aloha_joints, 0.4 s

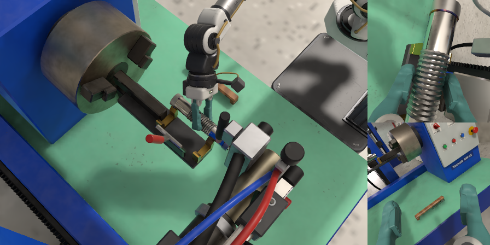R joints 100 95 62 145 -5 18 76, 345 -61 416, 41 91 -7, 89 -41 -18, 72. L joints 21 75 -83 81 43 52 -79, 175 712 462, -50 49 -71, 0 82 57, 34. Torso joints 436. Camera -41 1028 1304, 27 -31 -91, -73 -68 1
[0.358, 1.306, -1.455, 1.417, 0.752, 0.899, -1.376, 0.47, 1.747, 1.659, 1.083, 2.535, -0.079, 0.319, 1.334, 1.00, 0.436]

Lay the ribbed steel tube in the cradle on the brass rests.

[0.510, 1.275, -1.304, 1.236, 0.586, 0.868, -1.242, 0.30, 1.747, 1.660, 1.081, 2.534, -0.080, 0.319, 1.333, 1.00, 0.437]
